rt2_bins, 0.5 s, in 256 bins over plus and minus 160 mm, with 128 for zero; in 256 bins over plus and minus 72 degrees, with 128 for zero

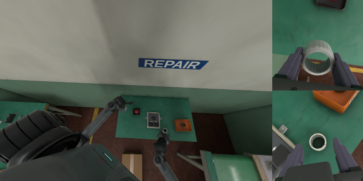R 354 -194 67, 65 -10 -75, -15 -99 0, 62. L 302 261 103, 0 0 -100, -84 -54 0, 58. Base. Camera 208 35 1004, 33 24 -91, 59 -80 0

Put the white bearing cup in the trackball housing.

0 144 127 110 128 128 129 88 128 128 128 128 128 128 123 128 128 128
